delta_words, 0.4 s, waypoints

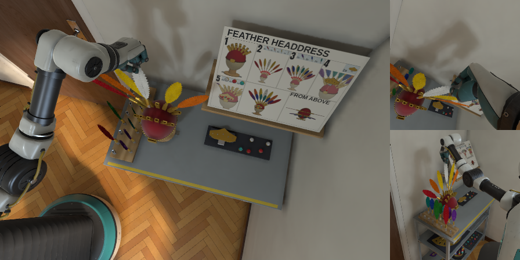R -159 629 370, 22 97 -5, 34 -3 94, 0, tips 15 40 124, 17 53 125, 6 45 63, -10 42 56, -22 41 51. Base. Camera 1171, 1 96 28, 100 -1 0

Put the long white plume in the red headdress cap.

R right 22 down 12 away 3 tipaway 4 tipright 1t502510496i501490496m500500500r500500500l500500500 B500499500
